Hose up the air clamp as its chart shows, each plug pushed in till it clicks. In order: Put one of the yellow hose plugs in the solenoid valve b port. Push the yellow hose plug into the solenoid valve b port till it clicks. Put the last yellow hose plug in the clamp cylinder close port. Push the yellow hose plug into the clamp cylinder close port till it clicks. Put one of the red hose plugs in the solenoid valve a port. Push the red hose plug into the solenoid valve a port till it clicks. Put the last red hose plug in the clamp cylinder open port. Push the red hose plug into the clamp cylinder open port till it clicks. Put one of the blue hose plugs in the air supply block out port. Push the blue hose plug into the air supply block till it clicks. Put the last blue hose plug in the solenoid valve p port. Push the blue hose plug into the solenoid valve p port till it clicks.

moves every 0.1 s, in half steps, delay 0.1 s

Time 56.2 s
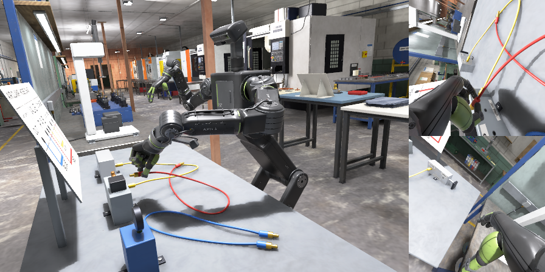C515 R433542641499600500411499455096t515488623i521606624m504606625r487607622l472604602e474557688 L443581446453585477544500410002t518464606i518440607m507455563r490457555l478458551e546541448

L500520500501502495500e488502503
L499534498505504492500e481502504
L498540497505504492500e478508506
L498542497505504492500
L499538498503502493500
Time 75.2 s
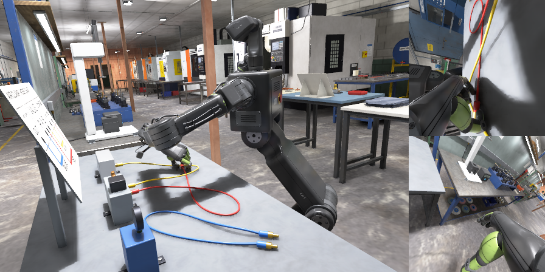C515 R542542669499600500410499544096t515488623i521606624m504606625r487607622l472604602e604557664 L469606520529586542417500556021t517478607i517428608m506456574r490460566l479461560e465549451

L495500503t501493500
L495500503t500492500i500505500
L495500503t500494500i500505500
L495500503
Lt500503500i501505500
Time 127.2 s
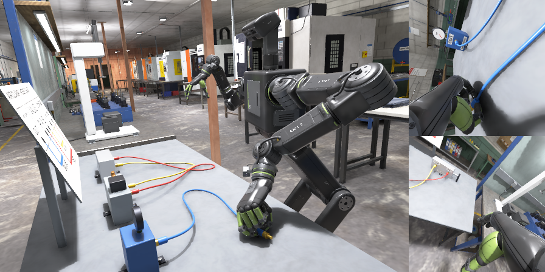C515 R487542632499600500401499484096t515488623i521606624m504606625r487607622l472604602e541557665 L528605394526585455586501551001t518465605i519441607m507457564r490459558l479460552e596519408

L478466511500516500500t502482490i503518489m500499499l500499499
L464460522500526500500m500499499r500499499
L450456530500536500500
L442456535502544499500r500498499l500499499
L438456537500546500500
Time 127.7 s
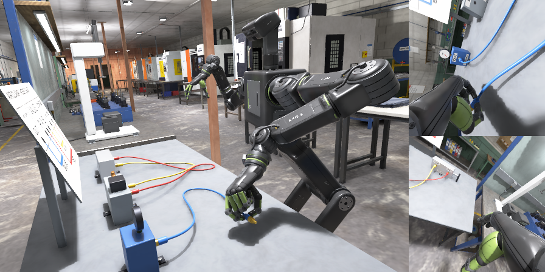C515 R487542633499600500401499484096t515488623i521606624m504606625r487607622l472604602e541557665 L517594400514585450596500526002t518465606i518441607m506455563r490458556l479459551e598516409

L436456536501548502500t502480488i504520487
L436458536501548502500
L437466538500546500500
L433476540500546500500
L429484540501546502500
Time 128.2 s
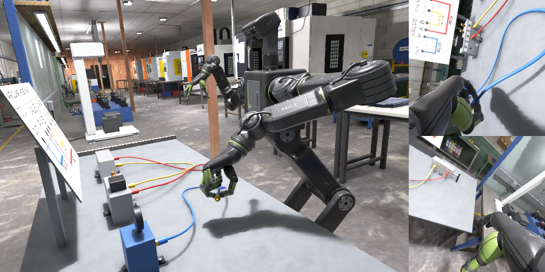C515 R487542633499600500401499484096t515488623i521606624m504606625r487607622l472604602e541557665 L499585411491585448598500482002t517465606i519441608m506455563r490457556l478458551e595518408

L429492540503546501500
L430494542500546500500
L430492542501546502500
L430492542501548502500
L429492540500548500500
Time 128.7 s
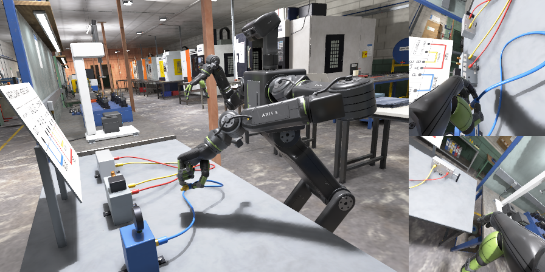C515 R487542632499600500401499484096t515488623i521606624m504606625r487607622l472604602e541557665 L479583423470586458582500442002t517465606i519441608m506455563r490457556l478458551e582527405

L427492542500546500500
L428492543501546502500e430540500
L432494538499544503500e424534506
L433494528498538501500e426532509
L440496517500528500500
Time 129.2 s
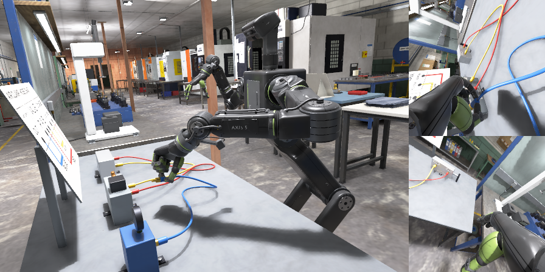C515 R487542632499600500401499484096t515488623i521606624m504606625r487607622l472604602e541557664 L459582434456586473552500414002t517465606i519441608m506455563r490457556l478458551e562539406

L447496501501516502500
L459498490499508503500
L472498489
L486496492500500500500
Lt504480488i504520485
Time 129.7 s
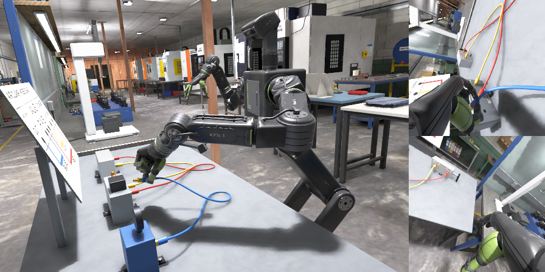C515 R487542632499600500401499484096t515488623i521606624m504606625r487607622l472604602e541557664 L449581433454586477544500410002t517465606i519441608m506455563r490457556l478458551e552543409

L502498499
L502498499
hold
hold
L502510499501500497500
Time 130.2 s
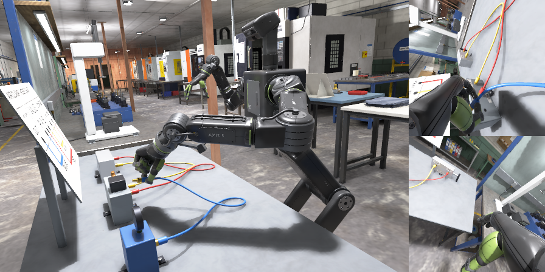C515 R487542633499600500401499484096t515488623i521606624m504606625r487607622l472604602e541557665 L449581433454586477544500410002t518465606i518442608m506455563r490457556l478458551e552543409

L502522499501502495500
L502536499503504493500
L502544499504504491500
L500546500504502491500
L500540500503502493500
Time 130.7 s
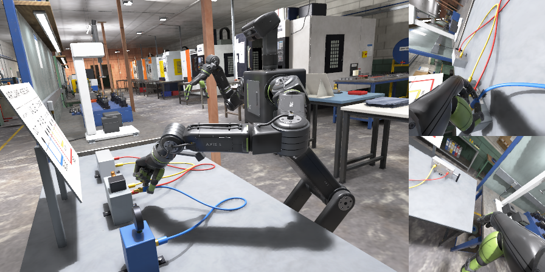C515 R487542632499600500401499484096t515488623i521606624m504606625r487607622l472604602e541557664 L448591433460589481542500409002t518465606i518442608m506455563r490457556l478458551e549546410

L499530498502502496500
L499516498
hold
L502498499
hold
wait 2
